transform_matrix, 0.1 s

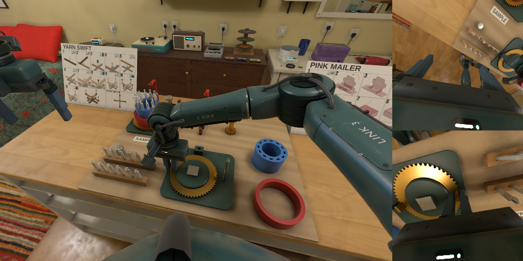R 435 41 46, -1 -1 -100, 30 95 -1, 13. L 446 324 274, 0 0 -100, 0 -100 0, 110. Base. Head -6 43. Camera 112 -8 508, 73 -7 -68, -10 -100 0
right matrix: -0.954 0.299 -0.009 0.435 0.300 0.954 -0.005 0.041 0.007 -0.008 -1.000 0.046; gripper: 0.013
left matrix: 1.000 0.001 0.000 0.446 0.001 -1.000 0.000 0.324 0.000 0.000 -1.000 0.274; gripper: 0.110
base: 0.000 0.000 0.000
head: -0.099 0.749

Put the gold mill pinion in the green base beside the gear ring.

right matrix: -0.949 0.316 -0.009 0.436 0.316 0.949 -0.005 0.039 0.008 -0.007 -1.000 0.069
head: -0.097 0.750
